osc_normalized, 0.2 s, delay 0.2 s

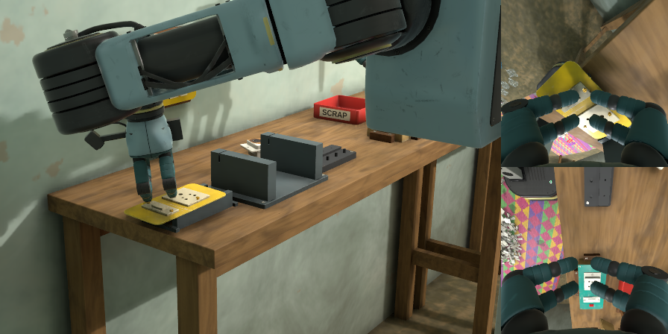R 394 -432 144, 0 0 -100, 100 0 0, 14, tips 19 -15 109, 19 15 109, -19 15 109, -19 -15 110. L 456 134 33, -12 -9 -99, 71 -71 -2, 12, tips 19 14 109, 19 -14 109, -19 -14 109, -19 14 109. Base. Camera -313 898 434, 59 -75 -31, -79 -62 0

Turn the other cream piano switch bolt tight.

[0.000, 0.000, 0.000, 0.000, 0.000, 0.000, 0.76, 0.000, 0.000, 0.000, 0.000, 0.000, 0.000, 0.000, 0.000, 0.000, 0.000, 0.000, 0.000, 0.052, 0.002, -0.002, 0.004, 0.027, 0.647, 0.78, 0.000, 0.000, 0.000, 0.000, 0.000, 0.000, 0.000, 0.000, 0.000, 0.000, 0.000, 0.000, 0.000, 0.000, 0.000]
